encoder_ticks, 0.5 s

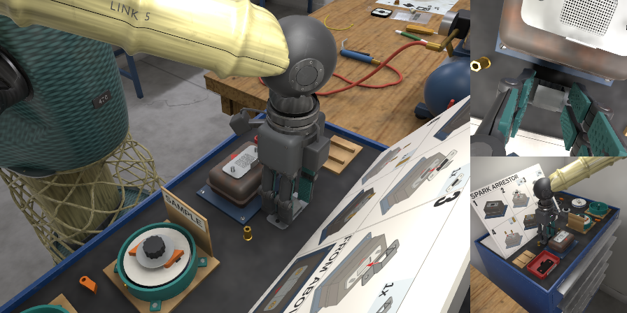R joints 141 24 34 94 -42 -66 49, 778 -173 28, 0 1 -100, 22 98 1, 42. Torso joints 484. Camera 894 -516 438, -38 64 -67, 88 47 -5
3651,2326,2432,3123,1568,1296,2601,42,484

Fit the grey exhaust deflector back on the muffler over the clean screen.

3652,2325,2432,3121,1570,1295,2600,0,484
